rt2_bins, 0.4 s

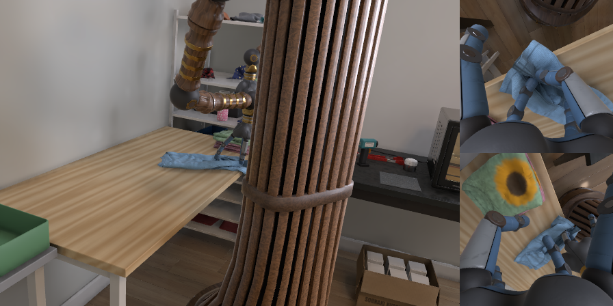R 575 -270 984, 0 0 -100, -78 62 0, 43, tips 0 -31 179, 144 0 159, 0 32 179, -146 0 157. L 412 -151 817, -5 12 -99, -83 55 10, 0, tips 0 11 177, 115 0 177, 0 -8 176, -115 0 177. Base. Camera -981 888 1427, 78 -54 -32, -54 -83 9

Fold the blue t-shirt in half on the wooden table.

0 128 128 128 128 128 128 198 128 128 128 128 128 128 128 128 128 128 128 128 133 125 128 129 133 134 255 128 128 128 128 128 128 128 128 128 128 128 128 128 128 128
